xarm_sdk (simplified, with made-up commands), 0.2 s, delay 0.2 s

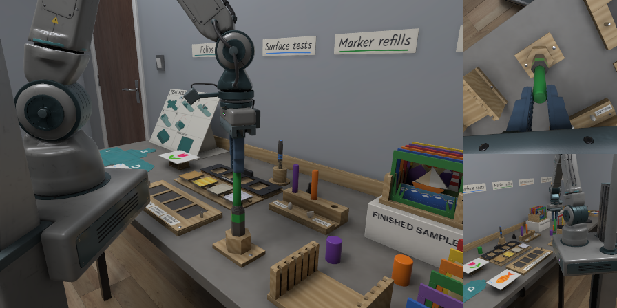R 116 -351 207, 0 0 -100, 92 39 0, 15. Base. Camera -502 -449 422, 94 17 -29, 17 -99 -2
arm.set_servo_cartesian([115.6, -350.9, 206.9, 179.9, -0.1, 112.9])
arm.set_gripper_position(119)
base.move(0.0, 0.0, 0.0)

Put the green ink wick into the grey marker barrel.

arm.set_servo_cartesian([115.6, -351.6, 141.8, 179.9, -0.1, 112.9])
arm.set_gripper_position(80)
